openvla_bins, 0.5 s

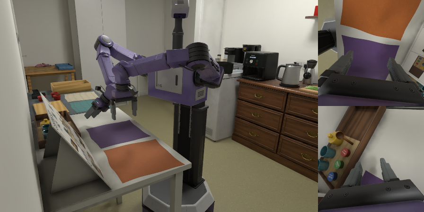R -384 53 1250, -70 67 25, 32 -2 95, 50. L -165 42 1060, -1 95 31, -86 15 -49, 94. Base. Camera 503, 1 -95 -31

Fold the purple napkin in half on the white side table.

160 130 134 108 187 87 135 128 128 128 128 128 128 255 128 128 128
